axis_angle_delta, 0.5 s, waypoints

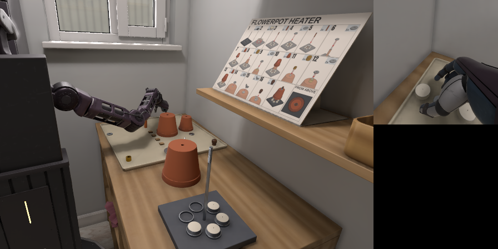R 383 -711 858, 55 -1 -84, -1 -100 1, 34, tips 13 8 105, 13 71 106, 5 36 62, -8 34 56, -18 33 50. Base. Camera -887 -108 1319, 79 -50 -37, -52 -85 5

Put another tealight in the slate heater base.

position: 2.9 -2.6 -4.0; rotation: -0.75 0.43 -0.50 0.7; thumb: 0.0 0.0 0.0; index: 0.0 0.0 0.0; middle: -0.1 0.0 0.0; ring: 0.0 0.1 0.0; little: 0.0 0.0 0.0
base: 0.0 0.0 0.0
